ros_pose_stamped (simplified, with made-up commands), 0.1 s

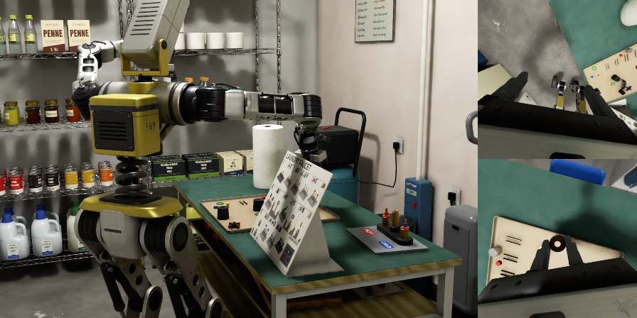R 574 -352 101, 27 -8 -96, -31 -95 -1, 29. L 511 264 409, 0 0 -100, 2 -100 0, 110. Base. Camera -1357 -988 581, 88 43 -19, 44 -90 -2
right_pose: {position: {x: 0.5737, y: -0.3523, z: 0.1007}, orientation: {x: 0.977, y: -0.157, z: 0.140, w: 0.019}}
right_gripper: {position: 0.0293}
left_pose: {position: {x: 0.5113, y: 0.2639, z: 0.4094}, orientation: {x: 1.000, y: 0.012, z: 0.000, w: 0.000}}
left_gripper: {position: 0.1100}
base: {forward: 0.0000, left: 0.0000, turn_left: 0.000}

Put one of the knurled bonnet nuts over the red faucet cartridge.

right_pose: {position: {x: 0.5455, y: -0.3941, z: 0.1110}, orientation: {x: 0.985, y: -0.097, z: 0.139, w: 0.011}}
right_gripper: {position: 0.0001}
left_pose: {position: {x: 0.5111, y: 0.2639, z: 0.4094}, orientation: {x: 1.000, y: 0.012, z: 0.000, w: 0.000}}
